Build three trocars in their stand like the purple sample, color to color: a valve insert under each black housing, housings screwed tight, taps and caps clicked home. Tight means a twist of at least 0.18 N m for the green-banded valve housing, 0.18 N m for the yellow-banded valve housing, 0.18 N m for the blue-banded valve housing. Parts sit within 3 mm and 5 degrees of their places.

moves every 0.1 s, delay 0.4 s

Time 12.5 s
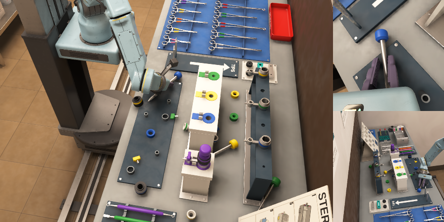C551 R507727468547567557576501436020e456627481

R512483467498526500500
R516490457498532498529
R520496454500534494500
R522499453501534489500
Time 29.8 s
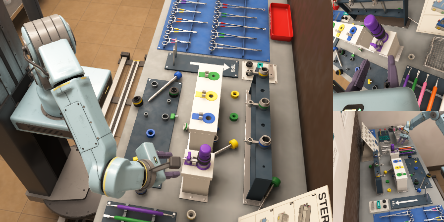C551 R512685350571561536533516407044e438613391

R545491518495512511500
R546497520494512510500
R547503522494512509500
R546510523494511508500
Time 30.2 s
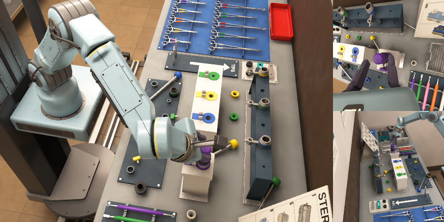C551 R532676356561576522514517402044e450611404

R544516521494511507500
R540522517494509506500
R533525511495507504500
R519518504497504502500
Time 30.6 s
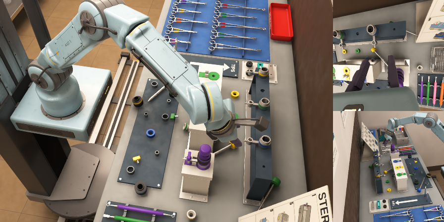C551 R552676366551586505494509401044e464615416

R507509501
R501503500500501500500
hold
hold
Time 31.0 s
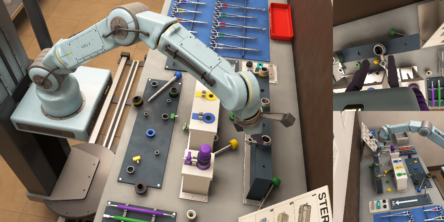C551 R568685373544590492482500402044e479626425

R500500499
hold
hold
R502505500500499500500
R505510499
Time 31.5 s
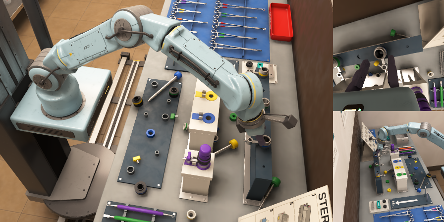C551 R569686373543590491481500402044e481628425

R506513499500499500500
R506512499501499500500
R506511499
R505511499500499500500
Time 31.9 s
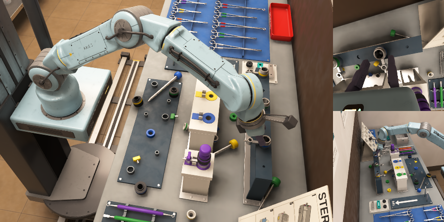C551 R569687373543590492481500402044e482629425

R504508502
R503505503
hold
R500500501
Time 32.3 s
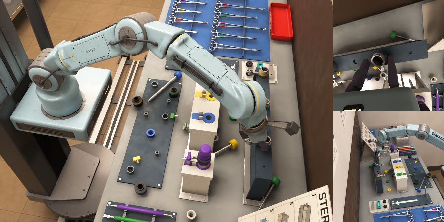C551 R572692372543590493482501402044e484633423

R500499501500500500460
R500500501500500500460
R500500500500500500460
hold
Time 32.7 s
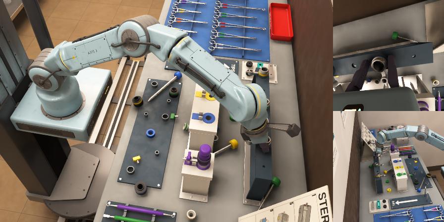C551 R573695373543590493483501401044e485634423

hold
hold
hold
hold
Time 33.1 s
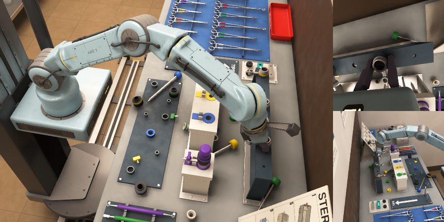C551 R573695373543590493483501401032e485634423

R500496500
R500490500
R499480500
R500471500
R500462499
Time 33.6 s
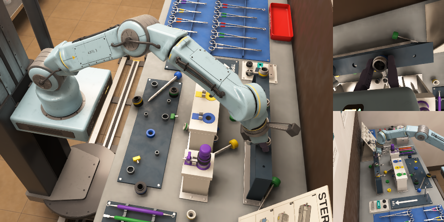C551 R573695373543590493483501401031e485634423

R500459500500501500500
R499461500
R499466501
R495474504
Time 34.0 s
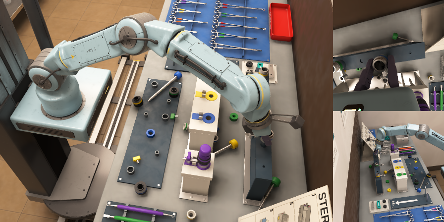C551 R573685373543590493483501401031e484632423

R490481508
R483486514
R477490518
R470493523
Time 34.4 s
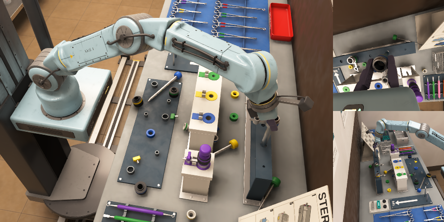C551 R573669373543590493482500402031e483631422

R465496527
R463501529
R461504530
R462510528
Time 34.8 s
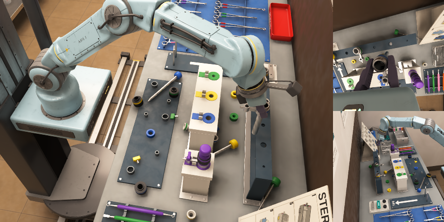C551 R565663380544590492482500402031e476621429

R464514525
R471517520
R479517514
R489513508
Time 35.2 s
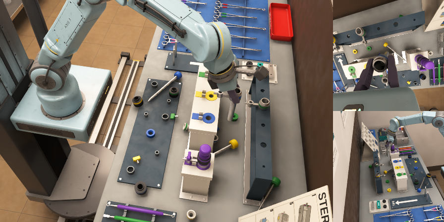C551 R548664392544590492482500402031e460605441

R497507503
hold
R500501500
R500500500500499500500
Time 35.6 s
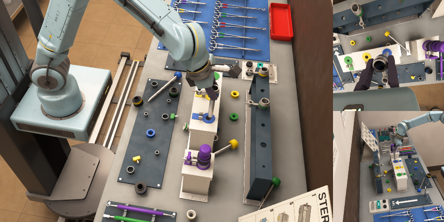C551 R536671400543590492482500402031e449598446

hold
hold
R500500500
hold
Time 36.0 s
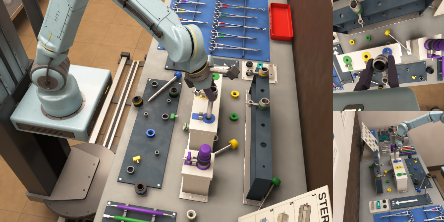C551 R536672401543590492482500402031e449598446

R500501500
R501503501500499500500
R501504501
R500505500
R500505500
R500506500
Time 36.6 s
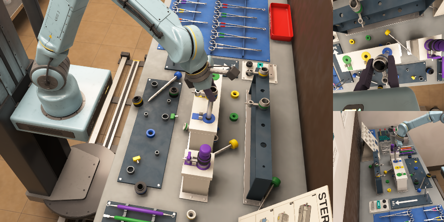C551 R536672401543590493483500401031e449598446

R500506500
R500505499
R500505499
hold
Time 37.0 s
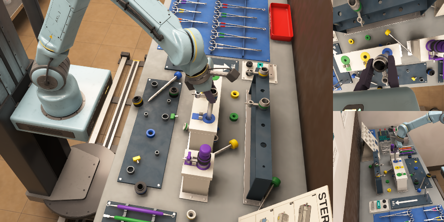C551 R537675401543590493484500401031e450599446

hold
hold
hold
R500510500
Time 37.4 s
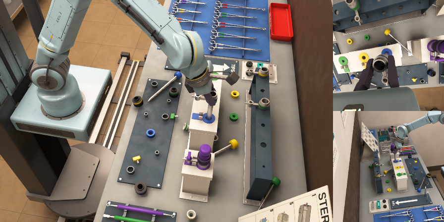C551 R537677401543590493484500401031e451599446

R500523500e506504494
R500537500e512507491
R499545500e516510490
R500536501
R500522500
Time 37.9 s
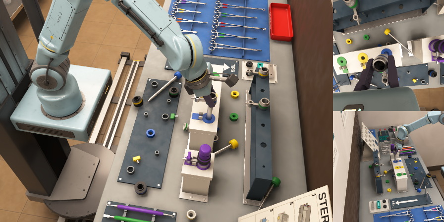C551 R537680401543590493484500401031e451599445

R499509500
R500504500
R500501500
hold
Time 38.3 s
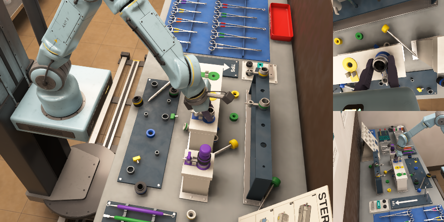C551 R537696401543590493484500401031e457603442

hold
R500501500500500500510
R500501500500500500509
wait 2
R500500499
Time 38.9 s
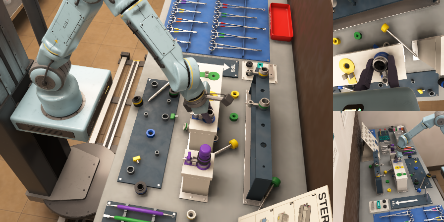C551 R536698401543590493484500401031e458604441

R500500498
R499500497
hold
hold
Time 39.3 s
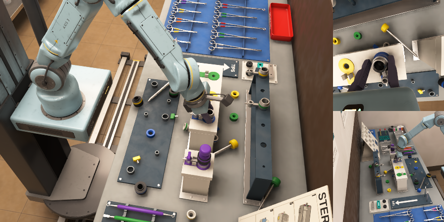C551 R536698401543590493484500401040e458604441

hold
hold
R505494499
R511488498
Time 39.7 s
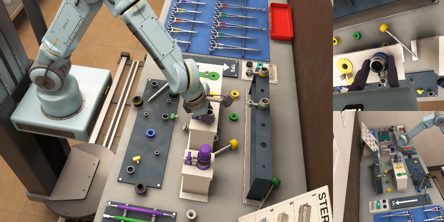C551 R536698400543590493484500401040e458604440

R518484496500500501500
R524481494500500503500
R531479495500499506500
R535479498501499508500
R539482505501500508500
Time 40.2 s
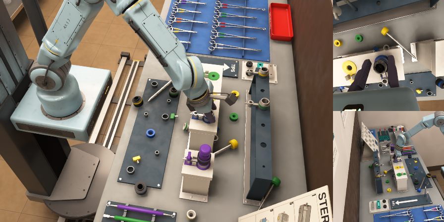C551 R539695399543590493484500401040e459604441

R541484512501500507505
R541489519501501504500
R539494521
R533502517
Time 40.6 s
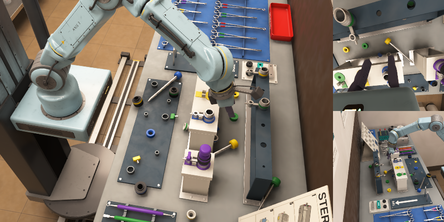C551 R553686398534594494485500401040e468611443

R525509511
R515509505
R506505502
R501503500
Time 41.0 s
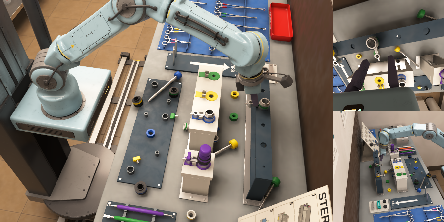C551 R571682406529596495484500401045e481623444

hold
hold
hold
R502506500
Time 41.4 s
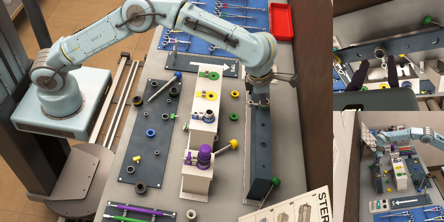C551 R576685408529595495484500401045e486630444

R504511500501501500500
R504514499
R503513499500501499500
R503512500
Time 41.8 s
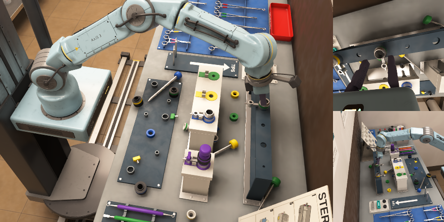C551 R576686408530595495484500401045e486630444

R504511501
R504508501
R502505503
R501502503
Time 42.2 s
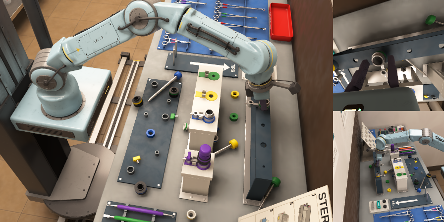C551 R578692408530595495482501402045e488632443

hold
hold
R500500500500500500460
R500500500500500500460
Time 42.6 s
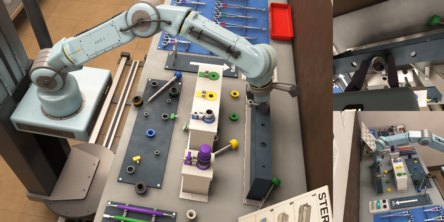C551 R579695409530595495482501402045e489634444

R500500500500500500460
R500500500500500500468
hold
hold
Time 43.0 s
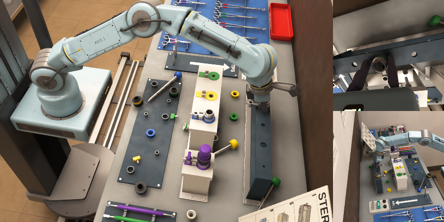C551 R579695409530595495482501402038e489634444

hold
hold
R500496500
R500490500
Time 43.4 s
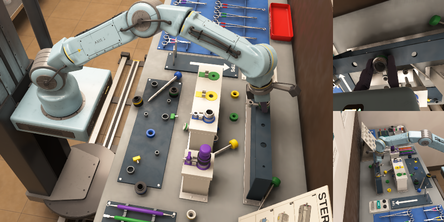C551 R579695409530595495482501402031e489634444

R499480500
R499471499
R500462500
R500458500
R500462500
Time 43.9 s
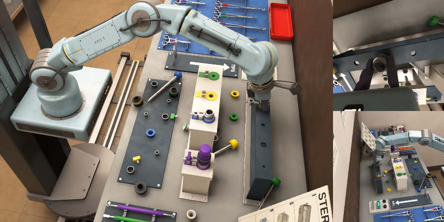C551 R579692409530595495482501402031e489634444

R499470501
R496478505
R491483510500500501500
R483486519501500502500
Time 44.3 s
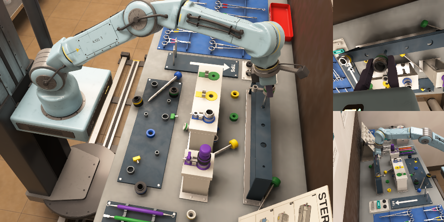C551 R579675409530595495483501402031e487632442

R476489525501500502500
R469491533500499502500
R464495539500500503500
R463500540501500502500
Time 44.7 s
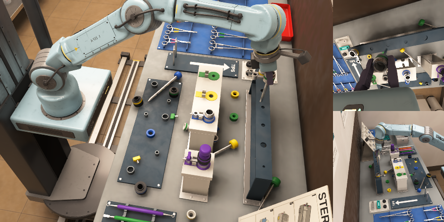C551 R576666412529595495482501402031e486630442

R464505540
R466509539500500499500
R469513536499501498500e463478517
R475516530499501498500
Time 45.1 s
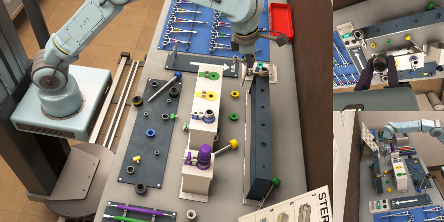C551 R562663427526596496483500401031e473615455

R482516522500500498500
R491513512
R496507504
R499503500500500500500
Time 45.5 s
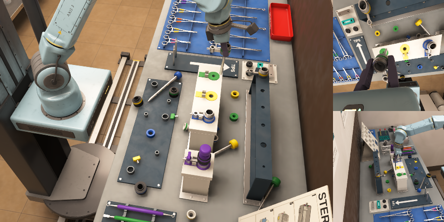C551 R548667443529596495482500402031e456604465

hold
hold
hold
R501500500
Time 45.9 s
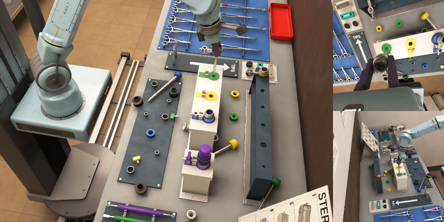C551 R544672448530595495483500402031e451601467

R501502501499499500500
R501504501
R501505501
R500505500
R500505500
R500505500
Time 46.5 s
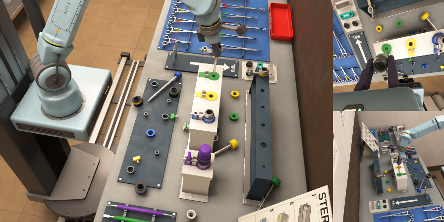C551 R544673448530595495483500401031e451601467

R500506500
R500506499
hold
R500501500
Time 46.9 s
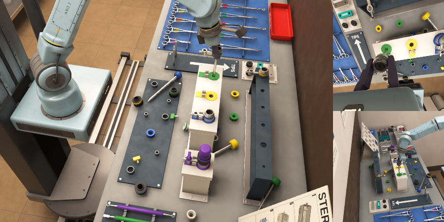C551 R544675448530595494483499401031e452602468

hold
hold
R500510500
R500523500
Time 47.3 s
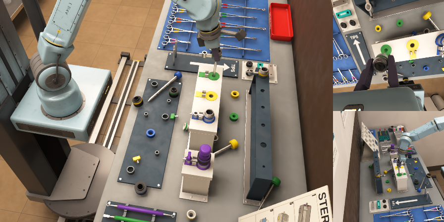C551 R544677448530595494484499401031e453602468

R500537500
R500544500
R500536500
R500522500
R499509500
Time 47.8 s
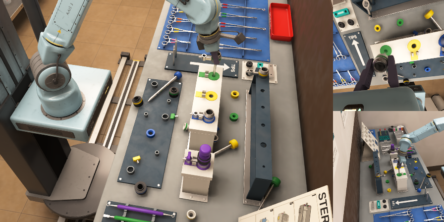C551 R544682448530595494483499401031e454603468

R499504500
hold
hold
R500501500500500500510
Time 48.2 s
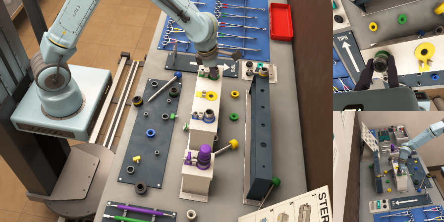C551 R544697448530595494483499401031e460607469

R500501500500500500509
hold
hold
R500499499
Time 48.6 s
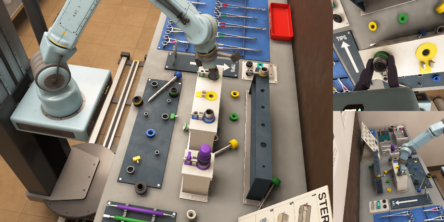C551 R544698448530595495483500401031e460607469

R500499498
R500500497
hold
hold
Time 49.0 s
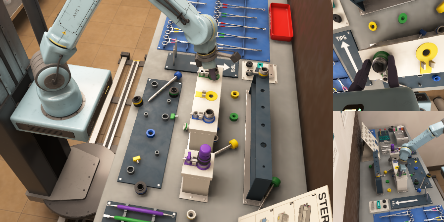C551 R544698448530595495483500401040e460607469

hold
R505494499
R511488497500500499500
R519483494500501498500
R526479492500501498500
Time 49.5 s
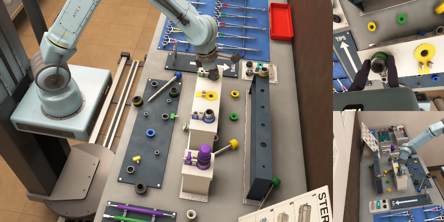C551 R544698447530595495483500401040e460607469

R536476490500500497500
R544476491499500495505
R547484495499500493500
R547492501499499493500
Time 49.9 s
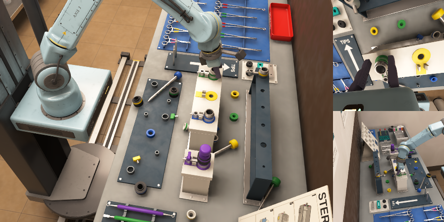C551 R549694446532595495483500401040e462608468

R541499503499499495500
R531504503499500496500
R518505503499500498500
R508504501
